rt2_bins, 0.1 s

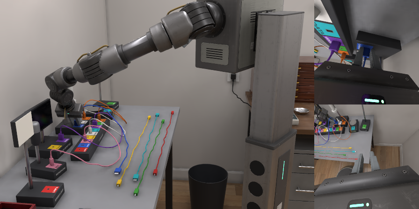R 538 -270 345, 45 54 -71, 77 -64 0, 20. L 647 384 57, 33 -48 -81, 83 56 0, 20. Base. Camera -653 1240 625, 65 -70 -31, -74 -67 -2

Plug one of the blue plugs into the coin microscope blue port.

0 128 128 128 128 128 128 209 128 128 128 128 128 128 174 128 128 128
